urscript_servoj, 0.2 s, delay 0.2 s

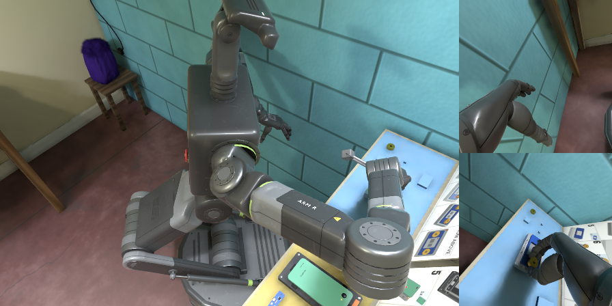R joints 128 50 -131 123 72 -34 41, 459 -143 846, 0 -1 -100, 75 66 -1, 16, tips 14 31 124, 24 61 126, 7 63 125, -10 43 56, -22 42 51. L joints 49 84 -115 131 -27 -51 110, 238 325 610, 0 0 -100, -100 0 0, 96, tips 15 12 123, 21 -106 124, 4 -106 125, -13 -107 122, -28 -104 102. Torso joints 194. Base. Camera 51 -672 1688, -1 66 -75, 99 -8 -9
servoj([2.2299, 0.8697, -2.2852, 2.1382, 1.2514, -0.5932, 0.7083]) # right
rq_move(212) # right
set_thumb([0.014, 0.031, 0.124]) # right
set_index([0.024, 0.061, 0.126]) # right
set_middle([0.007, 0.063, 0.125]) # right
set_ring([-0.010, 0.043, 0.056]) # right
set_little([-0.022, 0.042, 0.051]) # right
servoj([0.8588, 1.4614, -2.0017, 2.2928, -0.4693, -0.8941, 1.9285]) # left
rq_move(0) # left
set_thumb([0.015, 0.012, 0.123]) # left
set_index([0.021, -0.106, 0.124]) # left
set_middle([0.004, -0.106, 0.125]) # left
set_ring([-0.013, -0.107, 0.122]) # left
set_little([-0.028, -0.104, 0.102]) # left
set_torso([0.194])
set_base([0.000, 0.000, 0.0000])

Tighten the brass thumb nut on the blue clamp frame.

servoj([2.0042, 0.7664, -1.9893, 2.2373, 0.9345, -1.2855, 1.6842]) # right
rq_move(252) # right
set_thumb([0.018, 0.050, 0.118]) # right
set_index([0.021, 0.049, 0.122]) # right
set_middle([0.006, 0.054, 0.121]) # right
set_little([-0.021, 0.042, 0.051]) # right
servoj([0.8084, 1.4639, -1.9477, 2.2923, -0.4664, -0.8910, 1.9208]) # left
